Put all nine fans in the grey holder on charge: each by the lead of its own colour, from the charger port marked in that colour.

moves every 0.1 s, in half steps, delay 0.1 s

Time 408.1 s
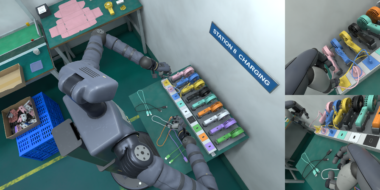C562 R502775340421545541558534574009t517529606i518564608m506543574r490540566l478539560e537706234 L501768416508600494405505470009t515470624i515436625m507457575r490460566l479461560e407691445

R508496482503482467500 L464502472496522494500
R508494480503482467500 L464504472498520495500
R508494480503482467500 L464504472498520495500
R508494480503482467500 L464504472495522496500
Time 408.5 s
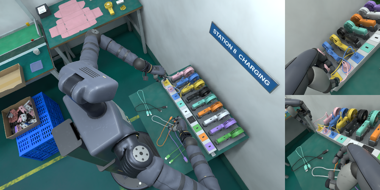C562 R505775336429563532554517583009t517529606i518564608m506543574r490540566l478539560e537701232 L493768410511599490402509485009t515470624i515436625m507457575r490460566l479461560e399691445

R510494480504482465500 L463504469495522496500
R510494480504482465500 L463504469496522494500
R508494480505482467500 L461504469496522494500
R508496480505484467500 L459504470498520495500
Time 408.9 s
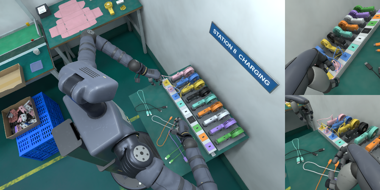C562 R507774331444579526544502590009t517529606i518564608m506543574r490540566l478539560e534700226 L486769403513598486401513502009t515470624i515436625m507457575r490460566l479461560e392690445

R509494478503484467500 L457504467498520495500
R510494476503482467500 L456504464497520497500
R511492474503482467500 L459504468497518497500
R512494472503482467500 L462504471497514497500
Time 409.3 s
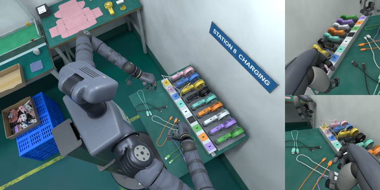C562 R510773326463590522531489594009t517529606i518564608m506543574r490540566l478539560e532698221 L476770396514597482403517517009t515470624i515436625m507457575r490460566l479461560e385689443

R515492469503482467500 L466504473497512497500
R513492469503484471500 L471504475498510499500
R509496478503490482500 L482502486
R503498493
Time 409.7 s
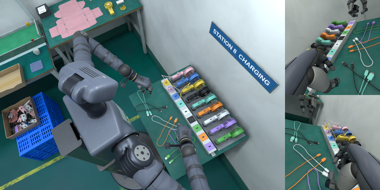C562 R514772320483596521515481597009t517529606i518564608m506543574r490540566l478539560e528693216 L469771390514597479405519526009t515470624i515436625m507457575r490460566l479461560e381688442

hold
hold
hold
hold
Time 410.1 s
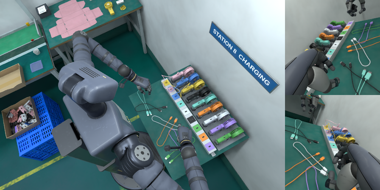C562 R515771319486597522512480597009t517529606i518564608m506543574r490540566l478539560e527692215 L468771389514597479405519526009t515470624i515436625m507457575r490460566l479461560e381688442

B500500496
B500500484
B500500466
R501500498 L503500497 B500500450
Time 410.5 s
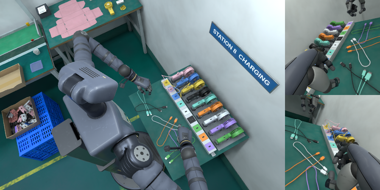C562 R515771317486597522514480597009t517529606i518564608m506543574r490540566l478539560e526693213 L469771388513597479406519528009t515470624i515436625m507457575r490460566l479461560e383688443

R502500496 B500500440
B500500436
R499500497 B500500436
B500500442
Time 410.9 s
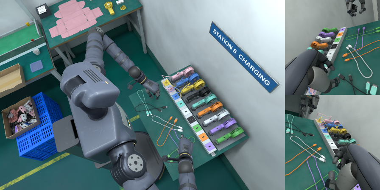C562 R515771301490596524531480593009t517529606i518564608m506543574r490540566l478539560e508692197 L483771379509597477412519543009t515470624i515436625m507457575r490460566l479461560e407688448

L499500502498500499500 B500500453
B500500468
R501500503 B500500485
L497500503
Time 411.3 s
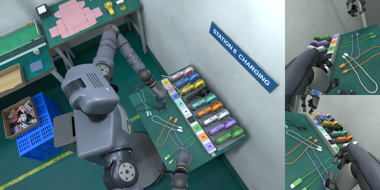C562 R513771287493596526544480588009t517529606i518564608m506543574r490540566l478539560e490692185 L493771369506597475419520556009t515470624i515436625m507457575r490460566l479461560e428688448

hold
R499500502 L499500502
hold
hold
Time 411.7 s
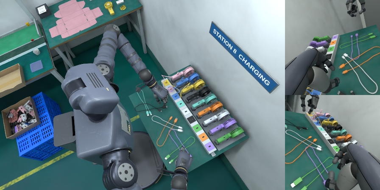C562 R513771287494597525544480587009t517529606i518564608m506543574r490540566l478539560e490693185 L493771369506597475420520556009t515470624i515436625m507457575r490460566l479461560e428688448

R506508518498498499500t500498500i499502500 L513496495500496489500t500499500i500501500
R510518539496498498500 L524494490498490478500t500496499i500503499m500500499r500500499
R514526556493496497500i500502500 L525494493498486473500t501485496i502513496m500500497r500500498l500500498
R518528566489494495500 L524494495499486471500t500495499i500503499m499500500r500500499l500500499e469542491
